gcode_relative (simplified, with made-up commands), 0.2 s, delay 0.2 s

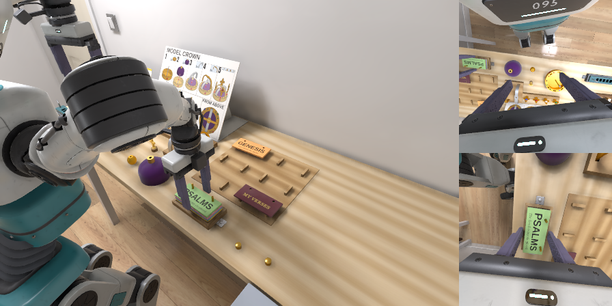R 244 -391 47, -1 0 -100, 96 -27 0, 66. L 303 -41 297, 0 0 -100, 0 100 0, 128. Base. Camera -169 -718 580, 71 37 -60, 42 -90 -6

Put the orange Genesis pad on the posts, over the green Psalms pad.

T1 G91 G1 X29.8 Y-3.5 Z13.8 A0.0 B0.0 C0.5 S66.1
